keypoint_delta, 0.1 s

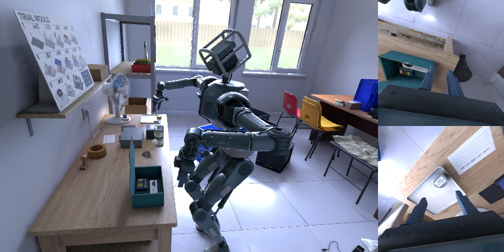R -242 589 1736, -19 98 8, -37 0 -93, 70. L -5 550 734, -19 98 6, 16 9 -98, 30. Base. Camera 703, 2 38 92, 100 -6 0

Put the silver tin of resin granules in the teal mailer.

R499533499 L500500500 B500500500
